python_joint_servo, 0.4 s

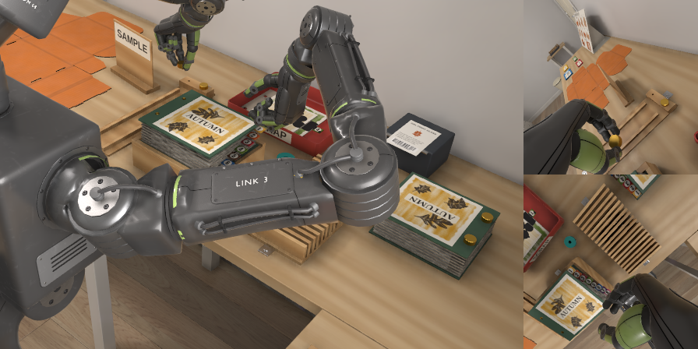R joints 119 57 -100 102 127 -83 133, 433 -158 1021, -6 89 -46, 3 -46 -89, 21, tips 15 29 124, 24 64 125, 6 65 125, -10 40 66, -21 39 60. L joints 116 8 -116 70 94 -104 131, 554 121 950, 0 0 -100, -20 -98 0, 13, tips 14 -33 124, 24 -61 125, 6 -61 124, -10 -43 56, -22 -42 51. Torso joints 301. Base. Camera -381 -716 1632, 66 43 -62, 59 -80 7
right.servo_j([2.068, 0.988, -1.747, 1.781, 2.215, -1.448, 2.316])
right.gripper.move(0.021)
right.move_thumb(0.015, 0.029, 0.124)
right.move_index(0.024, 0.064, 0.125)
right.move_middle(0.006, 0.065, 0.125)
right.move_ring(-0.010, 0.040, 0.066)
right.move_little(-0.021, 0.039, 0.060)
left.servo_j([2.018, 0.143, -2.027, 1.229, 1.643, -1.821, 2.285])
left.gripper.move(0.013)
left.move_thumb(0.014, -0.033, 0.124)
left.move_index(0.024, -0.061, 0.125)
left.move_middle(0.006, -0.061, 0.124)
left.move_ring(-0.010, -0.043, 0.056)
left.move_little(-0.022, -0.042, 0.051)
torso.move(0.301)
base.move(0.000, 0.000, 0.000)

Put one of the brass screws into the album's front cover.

right.servo_j([2.068, 0.987, -1.748, 1.782, 2.214, -1.446, 2.317])
right.gripper.move(0.020)
right.move_middle(0.007, 0.065, 0.125)
right.move_ring(-0.010, 0.040, 0.065)
left.servo_j([2.026, 0.010, -2.044, 1.173, 1.886, -1.942, 2.641])
left.gripper.move(0.000)
left.move_thumb(0.016, -0.044, 0.121)
left.move_index(0.023, -0.054, 0.123)
left.move_middle(0.006, -0.058, 0.123)
left.move_little(-0.021, -0.042, 0.051)
